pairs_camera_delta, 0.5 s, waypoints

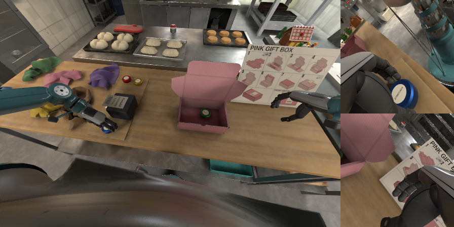R 430 -6 445, -1 48 88, -15 -87 47, 44, tips 15 17 124, 21 76 125, 4 76 125. L -318 69 565, 3 56 83, -96 -20 17, 62, tips 15 -8 124, 21 -85 125, 4 -85 125. Base. Camera 541, 0 -55 -83

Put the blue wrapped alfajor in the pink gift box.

R: position x=+0 y=+0 z=+0 grip=+1 thumb thumb_x=+0 thumb_y=+0 thumb_z=+0 index index_x=+0 index_y=+0 index_z=+0 middle middle_x=+0 middle_y=+0 middle_z=+0 | L: position x=+0 y=+3 z=+4 grip=-26 thumb thumb_x=+1 thumb_y=-24 thumb_z=-3 index index_x=-1 index_y=+17 index_z=-2 middle middle_x=+0 middle_y=+11 middle_z=-2 | base forward=+0 left=+0 turn_left=+0.0
